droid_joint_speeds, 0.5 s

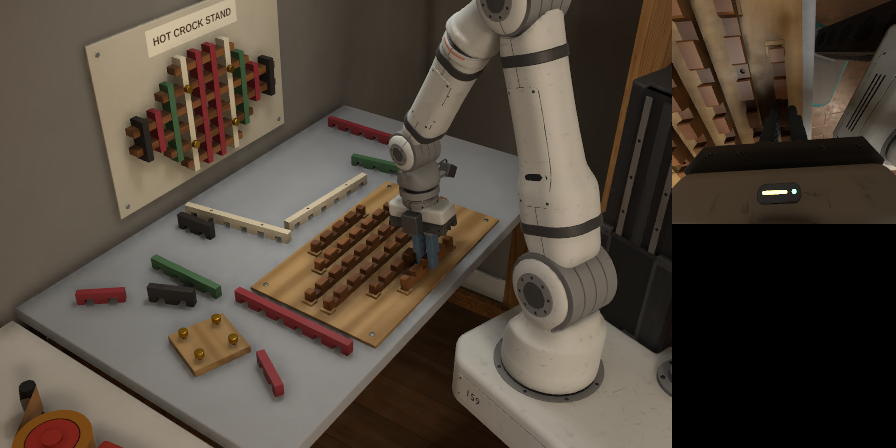R joints 91 15 138 -5 37 -106, 45 -306 830, -5 17 -98, -33 93 17, 13. Torso joints 416. Base. Camera 803 534 1671, -46 -69 -56, -83 56 -2

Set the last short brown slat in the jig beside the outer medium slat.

[0.03, 0.00, 0.01, 0.03, -0.10, -0.06, 1.00, 0.000, 0.000, 0.000, 0.000]
